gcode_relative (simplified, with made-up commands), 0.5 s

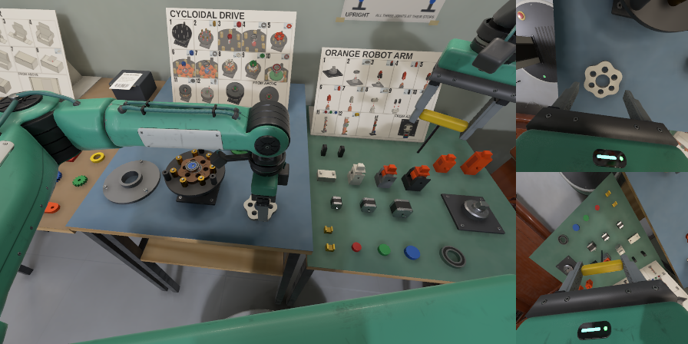R 409 -376 237, 1 1 -100, 67 74 1, 71. L 419 -68 41, 0 0 -100, 97 -24 0, 86. Base. Camera 131 -13 492, 63 -9 -77, -14 -99 0

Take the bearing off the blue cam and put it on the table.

T1 G91 G1 X0.0 Y0.0 Z0.0 A0.0 B0.0 C0.0 S61.1
T2 G91 G1 X30.0 Y57.8 Z86.3 A-0.1 B-0.1 C0.1 S39.1
